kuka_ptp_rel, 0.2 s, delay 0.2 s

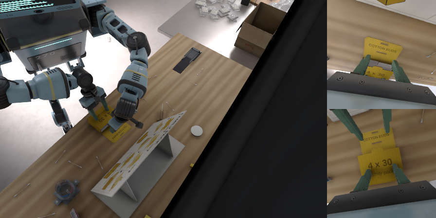R joints 129 6 -102 102 -106 72 -102, 488 69 56, 34 13 -93, 36 -93 0, 60. L joints 128 16 -107 61 119 -87 64, 588 107 58, -27 -12 -95, 39 -92 0, 61. Torso joints 344. Base. Camera 1153 -76 1048, -45 35 -82, 51 85 8

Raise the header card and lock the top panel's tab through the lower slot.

R: PTP_REL {A1 -0.01, A2 -0.03, A3 0.11, A4 -0.18, A5 0.32, A6 0.10, A7 -0.13}
R: GRIP(60.0)
L: PTP_REL {A1 0.43, A2 0.50, A3 -2.62, A4 4.27, A5 -6.64, A6 5.82, A7 6.09}
